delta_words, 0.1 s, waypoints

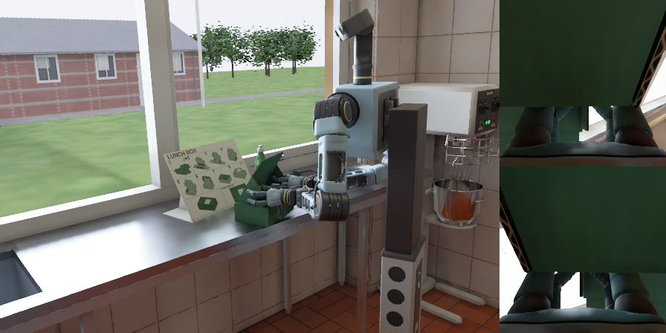R 91 509 1811, -82 6 57, -57 -5 -82, 0, tips 18 -7 131, 19 5 131, -19 6 130, -19 -6 130. L -12 509 1634, -89 6 45, -45 5 -89, 4, tips 18 12 132, 19 -9 132, -19 -10 131, -19 10 131. Base. Camera 1553, -1 24 97, 100 4 0

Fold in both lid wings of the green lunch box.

R up 1 near 1 tipaway 0t500525484i500464473m500467475r500532476 L near 1 tipaway 0 open 19t500514499i500484499m500484500r500516500 B500500500
